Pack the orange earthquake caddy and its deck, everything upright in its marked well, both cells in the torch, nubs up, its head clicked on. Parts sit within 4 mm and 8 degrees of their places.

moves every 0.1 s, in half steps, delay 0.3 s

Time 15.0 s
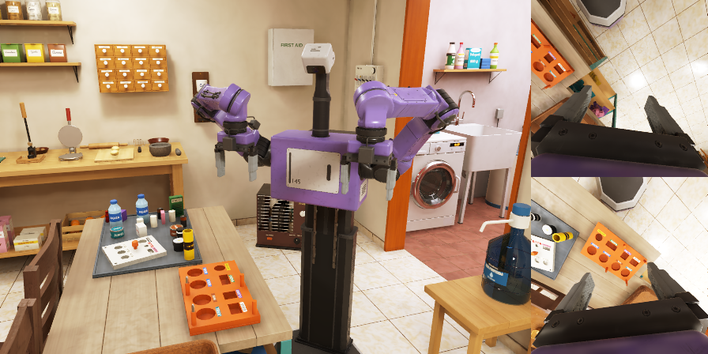C516 R478584528500600500590500457094e448538607 L560580478500600501590500457094e620536536

hold
hold
hold
hold
hold
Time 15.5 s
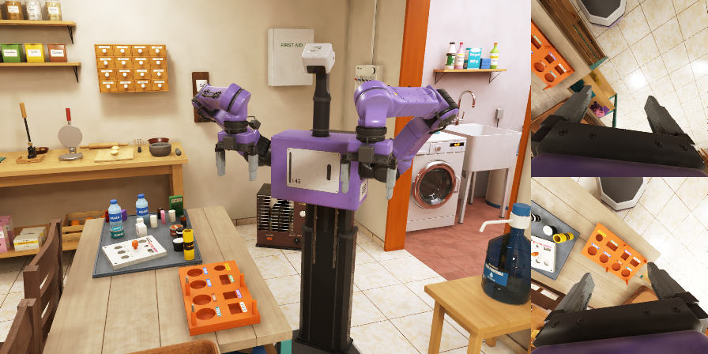C516 R479584529500600500590500456094e449538607 L560580479500600500590500457094e620536536

R498506500
R493532505500504500500
R484566514500508500500
R466596529500514500500
R449610541500522500479
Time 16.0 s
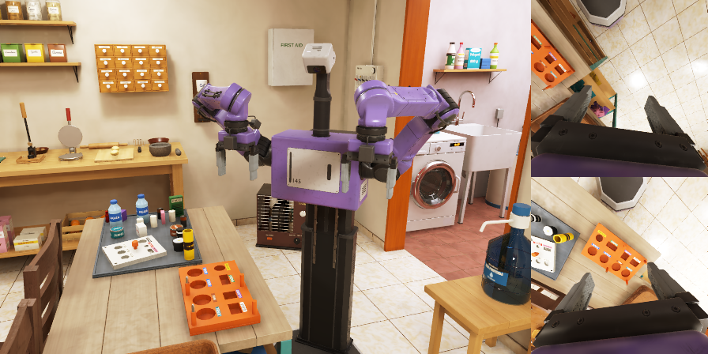C516 R479584530500600500590500456094e448538608 L560580479500600500590500456094e620536536

R431606554500530500500
R420594565500536500500
R409576575500540500500
R404562580500544500500
R399550585500546500500
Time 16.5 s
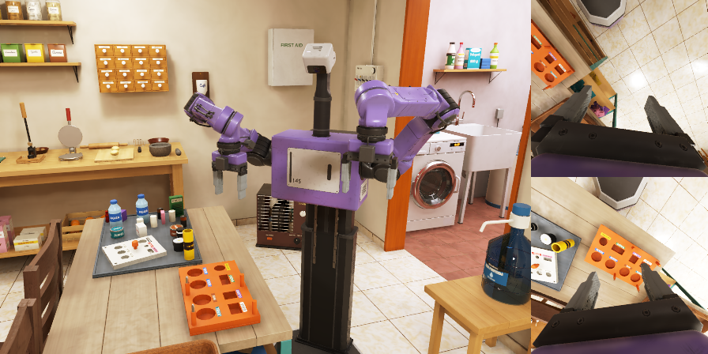C516 R471602536500600500584500446073e438545613 L560580479500600500590500457094e620536536

R393542585502546500500
R391532588502548500500
R391526588502548500500
R391520588502548502500
R391516588502548502500e486594593
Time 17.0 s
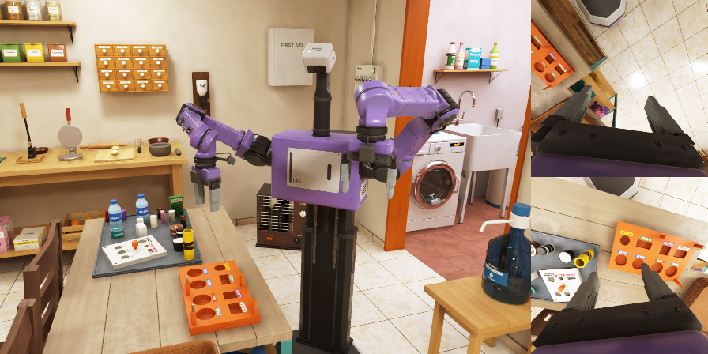C516 R453615550500600499566499425073e427556633 L560580479500600500590500457094e620536536

R391512588502548502500e491612582
R391508588502550502500e498618575
R391506588502550502500
R389502590502550500500
R391500590502550500500e516574542
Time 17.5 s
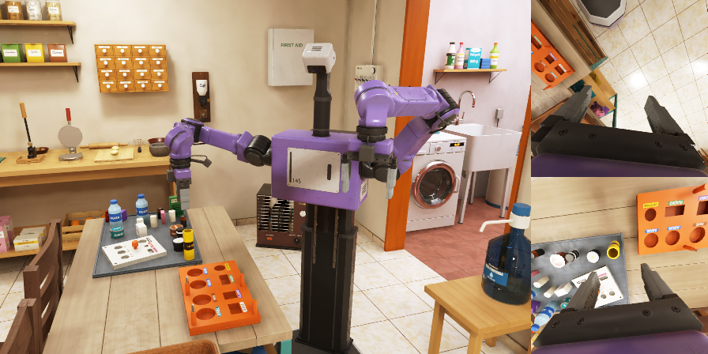C516 R427621570501600499533499405073e423574654 L560580479500600500590500457094e620536536

R389498590502550500500e517552534
R389500590502548502500e516532530
R389498590502548502500e513518524
R389498590502548502500
R389496590502550502500
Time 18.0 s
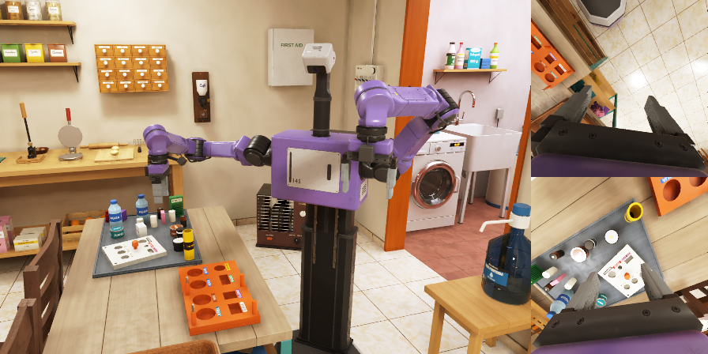C516 R404622588501600499497499400073e425594665 L560580479500600500590500457094e620536536

R389498590502550502500
R389498588502550500500
R389498588502548500500
R389496588500548502500
R389496588500548502500
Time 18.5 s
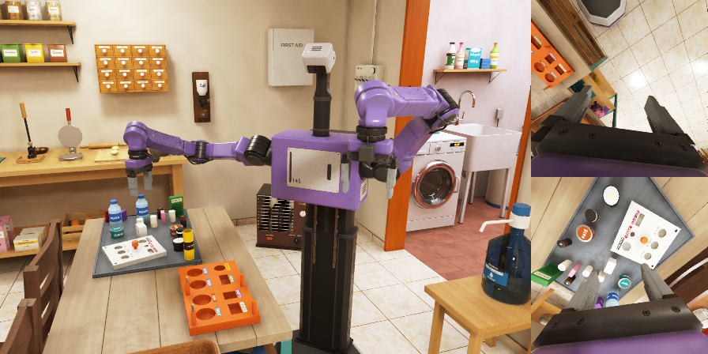C516 R381622607500600499462500408073e428597670 L560580479500600500590500457094e620536536

R391498588500548502500
R394506583500546502500
R404516578502542502500
R425526559500532502500
R451530539501522504500
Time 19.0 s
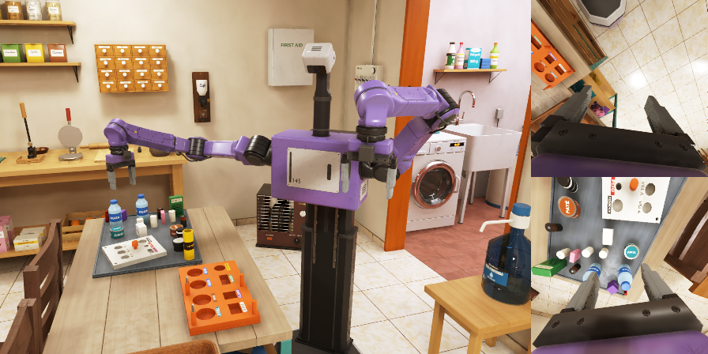C516 R357622625501600499432500427073e426592666 L560580479500600500590500456094e620536536

R474522518
hold
hold
hold
R500498500500500500500
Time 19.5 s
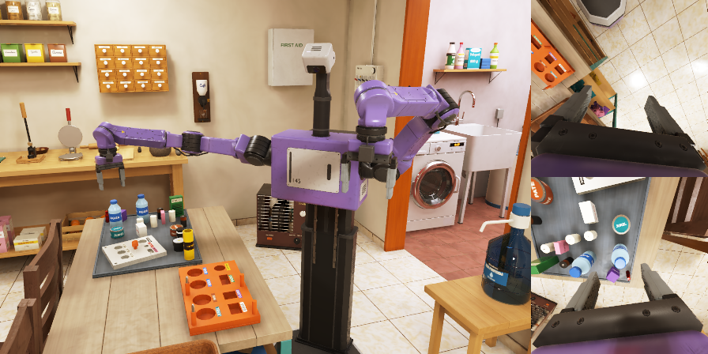C516 R343628637500600500418500443073e423585659 L560580479500600500590500457094e620536536

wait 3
R500518500
R500538500
R500554502
R500558502
R500558502
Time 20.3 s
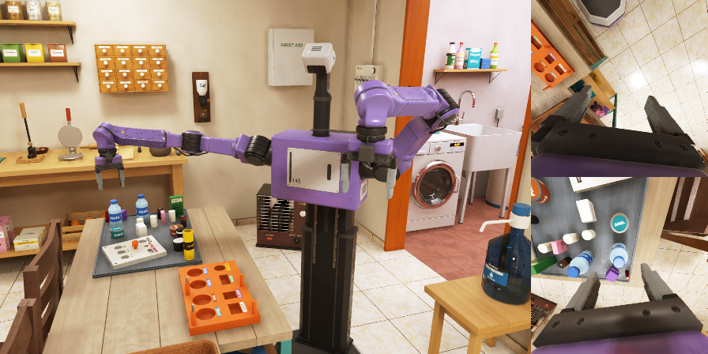C516 R342628637500600500417500444073e423585659 L560580479500600500590500457094e620536536

R500556502
R500556502
R500556502
R500558502
R500558502
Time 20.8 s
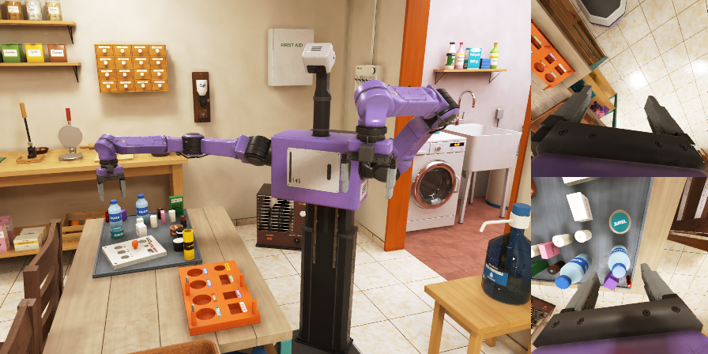C516 R342639637500600500417500444073e423588661 L560580479500600500590500456094e620536536

R500556500
R500550500
R500534500
hold
R500504500
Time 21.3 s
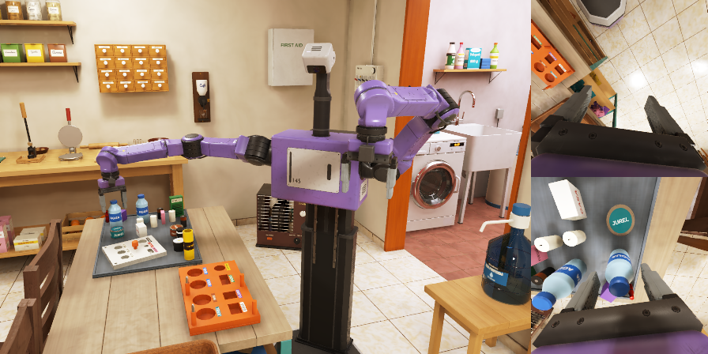C516 R343653638500600500417500444073e423589660 L560580479500600500590500457094e620536536

hold
R500500500
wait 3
R500500500500500500497
hold
R500500500500500500497
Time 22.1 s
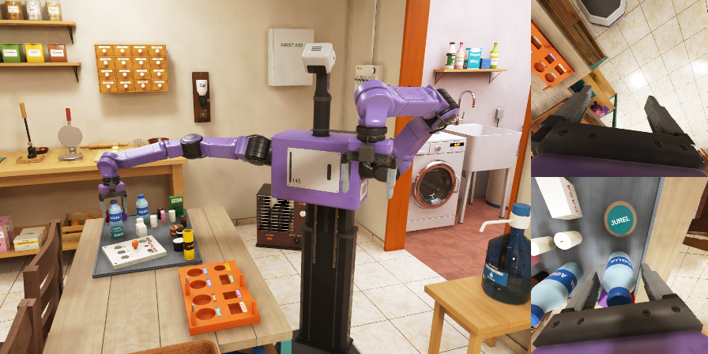C516 R342657638500600500417500444073e423589659 L560580479500600500590500457094e620536536

hold
R500498500500500500497
hold
R500498500500500500497
hold
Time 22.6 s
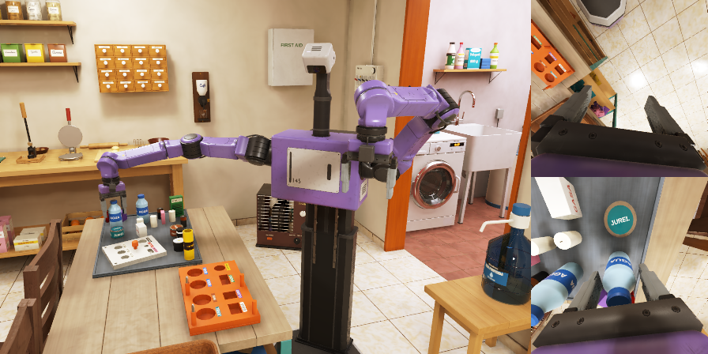C516 R342657638500600500417500444064e423589659 L560580479500600500590500457094e620536536

R500500500500500500497
hold
R500500500500500500497
hold
R500500500500500500497
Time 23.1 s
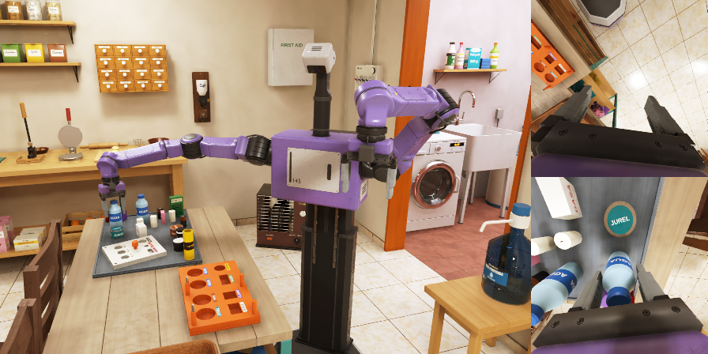C516 R342657638500600500417500444058e423589659 L560580479500600500590500457094e620536536

hold
R502500500500500500497
hold
R504482497500502500497
R507452491
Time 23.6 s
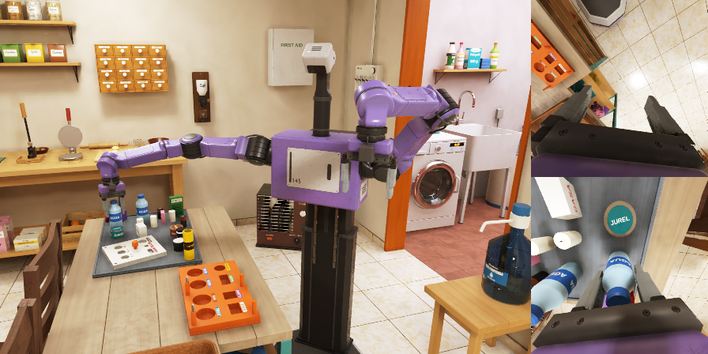C516 R342657638500600500417500444052e423589659 L560580479500600500590500457094e620536536

R526432470500500500497
R551426443
R574438419
R588456405
R593474398
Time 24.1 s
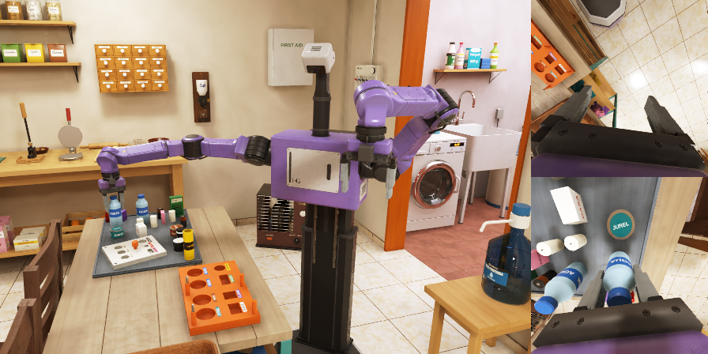C516 R345650635500600500417500444048e424590662 L560580479500600500590500457094e620536536

R597486396
R596494394
R598496394
R598498394
R598498394
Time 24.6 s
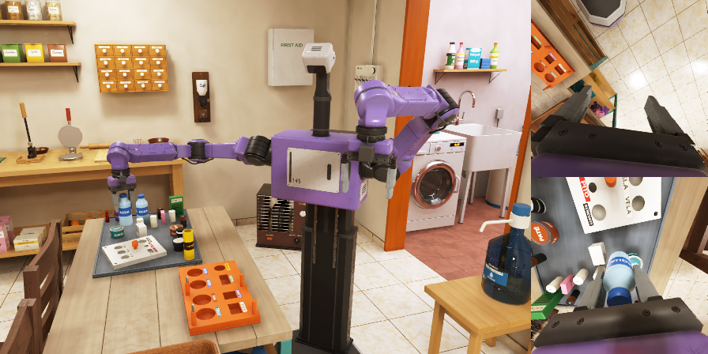C516 R363643615499600500417500444048e427596669 L560580479500600500590500457094e620536536

R598498394
R598500394
R598500394
R598500394
R598498394
